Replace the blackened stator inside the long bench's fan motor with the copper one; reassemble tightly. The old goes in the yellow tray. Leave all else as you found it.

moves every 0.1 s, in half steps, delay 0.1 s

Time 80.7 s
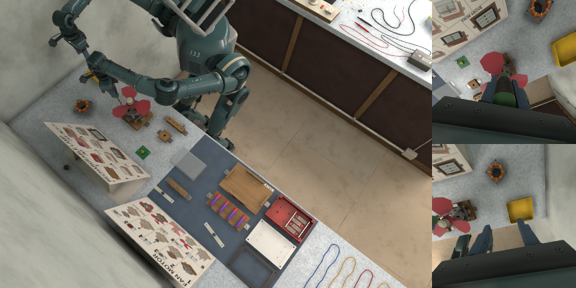C567 R351789480500600500424500565056e380742549 L387799439500600500465500594029e455749407

L502504499500376500500
L502504499498376501500
L502504499500378500500e505482505
L502504499500386500500
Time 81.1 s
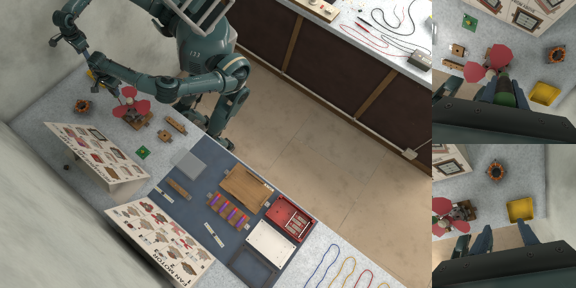C567 R351789480500600500424500565056e380742549 L387799438500600500405500532029e456745408

L502504501498426501500
hold
L500504500500494500500
hold
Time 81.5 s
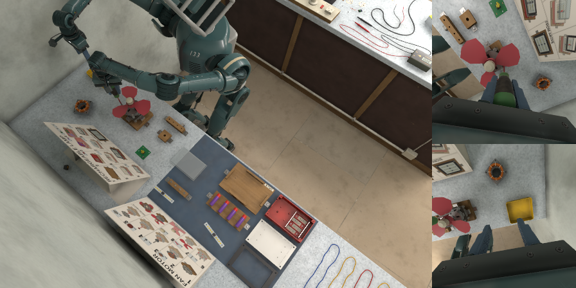C567 R351789480500600500424500565056e380742549 L388799439499600500401499490029e456743408

L499502498500502500500
L500498500500514500500
L498494499500534500500
L498494499500570500500e496506499
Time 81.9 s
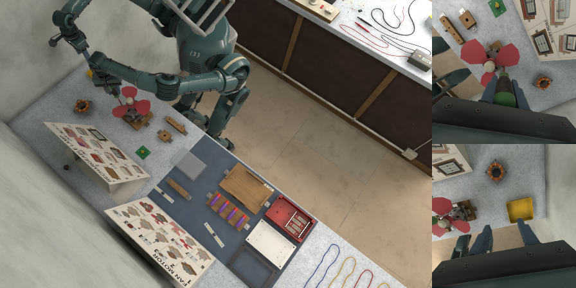C567 R351789480500600500424500565056e380742549 L388799438499600500400499497029e456744408

L498498501499602498500
L498502501499618498500e494514500
L498502501500622500500
L496500501502622499500
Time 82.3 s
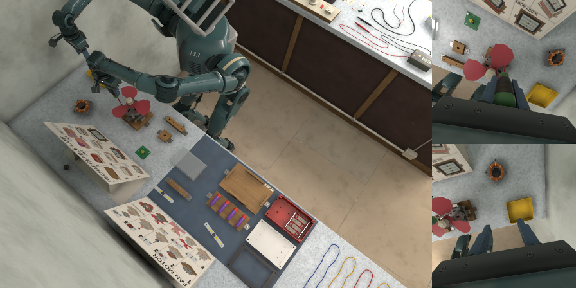C567 R351789480500600500424500565056e380742549 L387799438500600500424500565029e455747407

L498498501502622499500e494512500
L499500502500622500500
L499500502500624500500
L501500502500622500500e496512499
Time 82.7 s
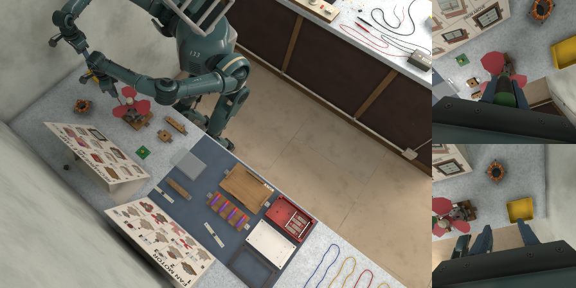C567 R351789480500600500424500565056e380742549 L387799439500600500504500600029e454750407

L499500502500622500500
L501498504500622500500
L501500504500622500500e498508499
L502500501500622500500
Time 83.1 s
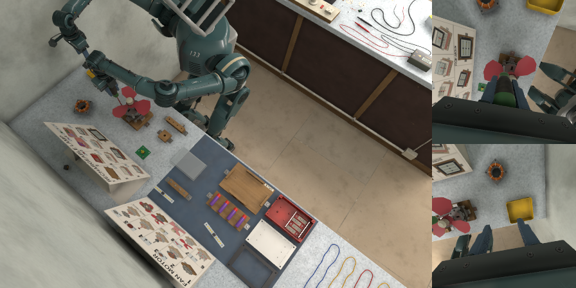C567 R351789480500600500424500565056e380742549 L387798439500600500580500559029e454753406

L502500499500622500500
L502500501502622499500e499510496
L502500501502622499500
L502500501500622500500e499504498
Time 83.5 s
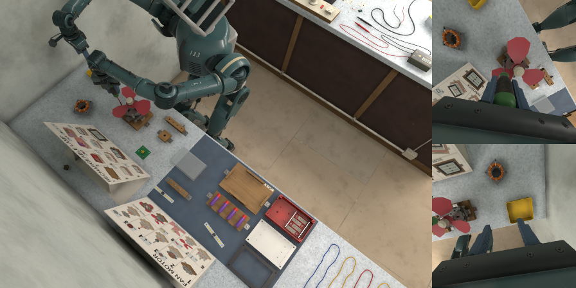C567 R351789480500600500424500565056e380742549 L387799439500600500597500474029e453755406

L502500499500622500500
L502498499500622500500
L503500497500620500500e501506496
L501504498500600500500
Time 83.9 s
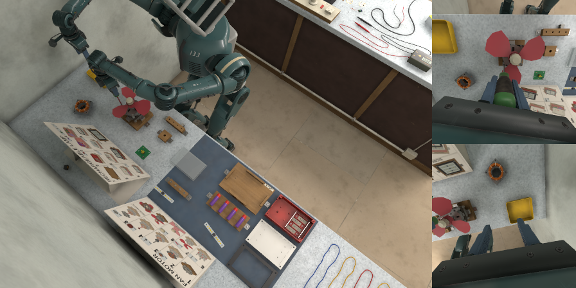C567 R351789480500600500424500565056e380742549 L388798440500600500540500409029e453756405

L499506498500566500500
L500506500500492500500
L499504502500422500500e501492502
L499504502500386500500
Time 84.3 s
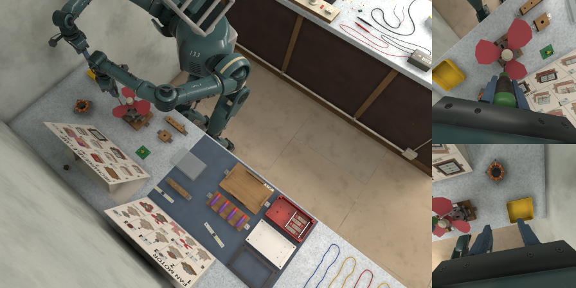C567 R351789480500600500424500565056e380742549 L388799439500600500519500402029e453756405

L499504502500378500500
L498504501500378500500e501492502
L496504501500378500500
L496504501500378500500
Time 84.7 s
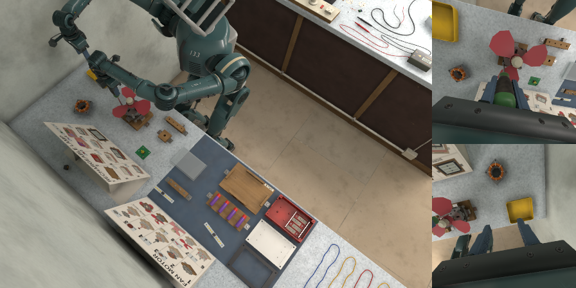C567 R351789480500600500424500565056e380742549 L387799439500600500588500452029e453755405

L496504501498378501500e501492504
L498504499500378500500
L498504499500378500500e502490501
L497504497500376500500
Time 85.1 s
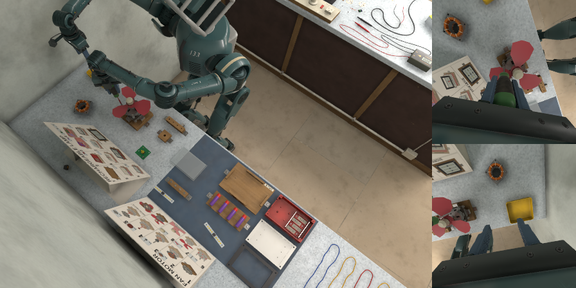C567 R351789480500600500424500565056e380742549 L387799439500600500593500537029e454753406

L498504499498376501500
L499504498498378501500e504488501
L499504496500378500500
L501504496500376500500e504486501
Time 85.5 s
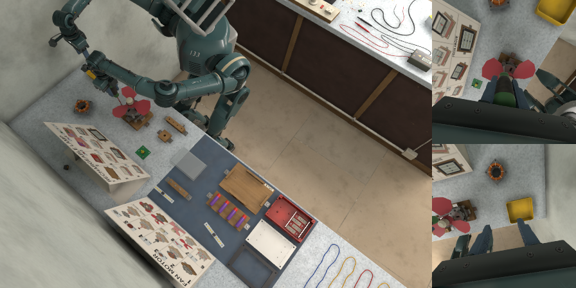C567 R351789480500600500424500565056e380742549 L387799439500600500530500595029e454751406

L501504498498376501500
L501504498498378501500
L501504498500378500500e505484503
L501504498500378500500
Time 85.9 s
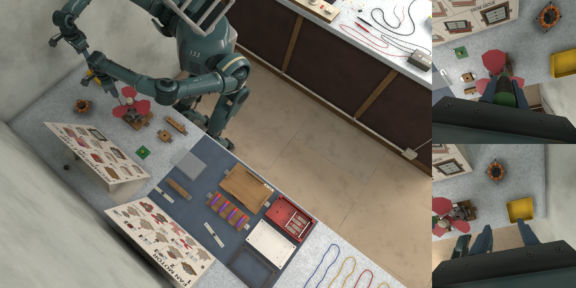C567 R351789480500600500424500565056e380742549 L387799439500600500445500584029e455748407

L502504499498378501500
L502504499498378501500e505482505
L502504499500386500500
L502504499500426500500
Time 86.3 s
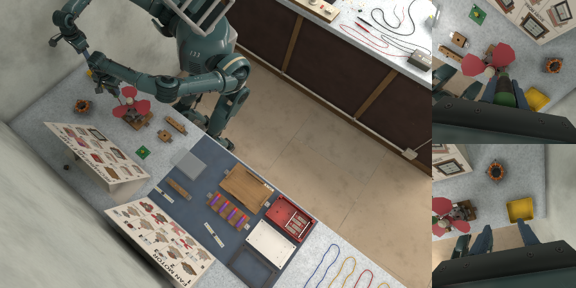C567 R351789480500600500424500565056e380742549 L387799438500600500401500511029e456744408

hold
hold
hold
L500498500500514500500
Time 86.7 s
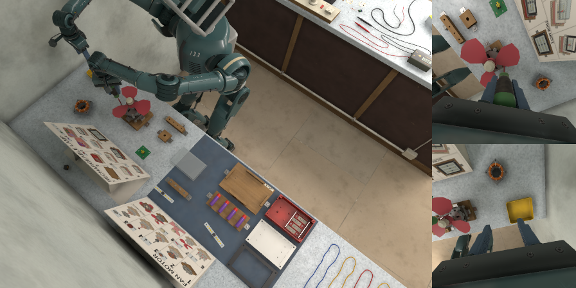C567 R351789480500600500424500565056e380742549 L388799438500600500401500489029e456744408

L500494500500536500500
L498496499500572500500e498506499
L498498499500602500500
L498500501500618500500
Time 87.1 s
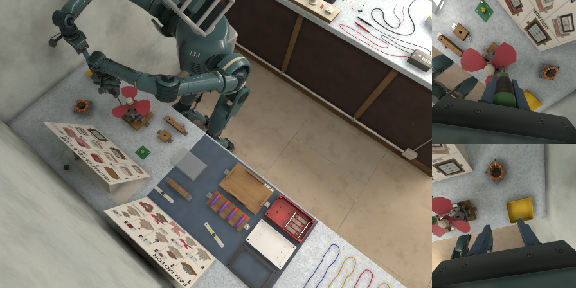C567 R351789480500600500424500565056e380742549 L387798438500600500407500537029e456746407

L498500501500622500500e495514497
L496500501500622500500
L499500502500622500500
L499500502499622498500e495510503
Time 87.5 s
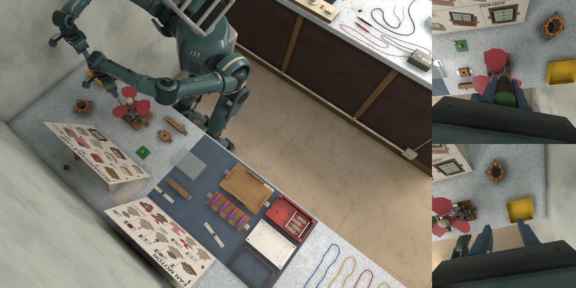C567 R351789480500600500424500565056e380742549 L387798439499600500471499596029e455749406

L499500502500622500500
L499498504500622500500
L501500502500622500500e498510499
L501500502500622500500
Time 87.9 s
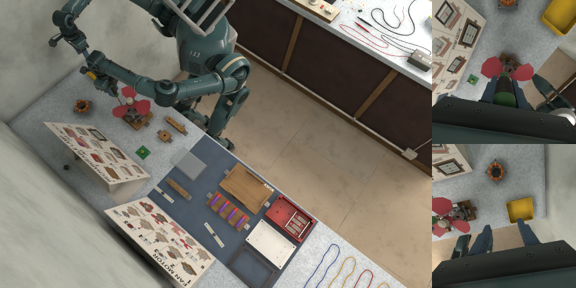C567 R351789480500600500424500565056e380742549 L387798439500600500556500583029e454752407

L501500502500622500500
L503500503500622500500e496508499
L502500501500622500500
L502498501500622500500
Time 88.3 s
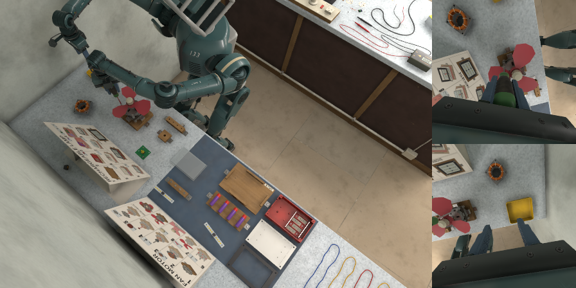C567 R351789480500600500424500565056e380742549 L387798440500600500600500507029e453754406

L502500499500622500500e498504499
L502500499500622500500
L504498499500622500500
L504500499502622499500e499508496
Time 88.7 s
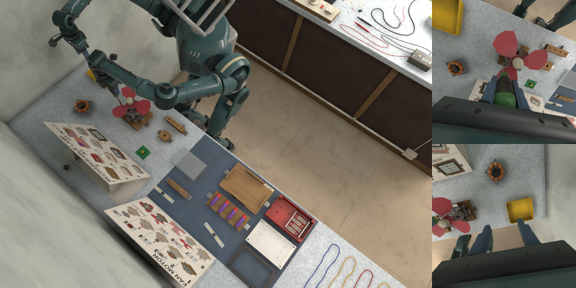C567 R351789480500600500424500565056e380742549 L388798439500600500568500427029e453756405

L502502499502618499500
L499504498500600500500
L500506500500568500500
L500506500500492500500e500498500
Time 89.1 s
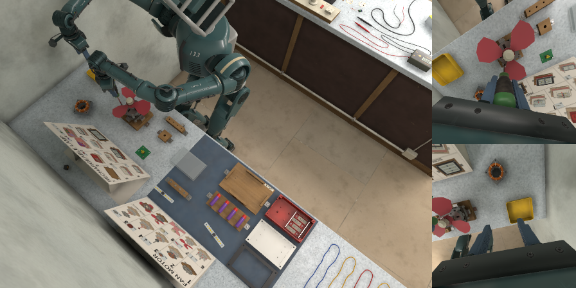C567 R351789480500600500424500565056e380742549 L388799439500600500504500400029e453757405

L499504502500422500500e501492502
L499504502500386500500
L499504502500378500500
L498504501500376500500e501494502
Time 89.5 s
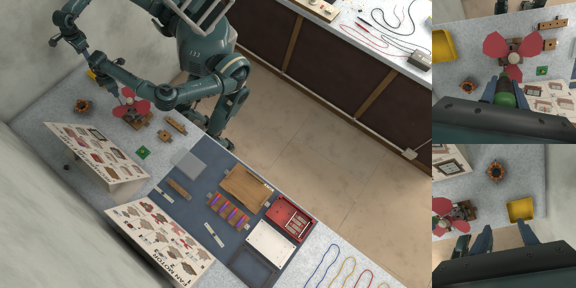C567 R351789480500600500424500565056e380742549 L388799439500600500567500425029e453756405

L496504501500376500500
L496504501500376500500e501490504
L496504501500378500500
L498504499500378500500
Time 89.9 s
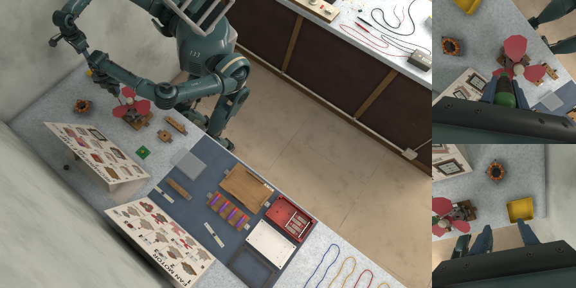C567 R351789480500600500424500565056e380742549 L387799439500600500600500504029e453754406

L498504499500376500500e502490501
L498504499500376500500
L498504499500376500500
L499504498500376500500e502488501
